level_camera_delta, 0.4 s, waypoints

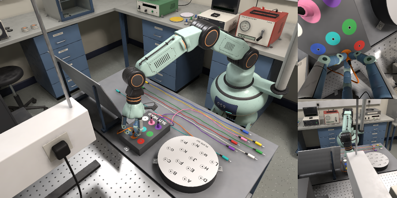R -94 702 638, -7 97 -25, -27 -26 -93, 5, tips 0 -10 145, 10 6 146, -9 5 146. Base. Camera 766, -3 63 78, 100 4 0

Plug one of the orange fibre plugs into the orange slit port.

R500503499500500500516t500490497i507504499m493504499 B500500500
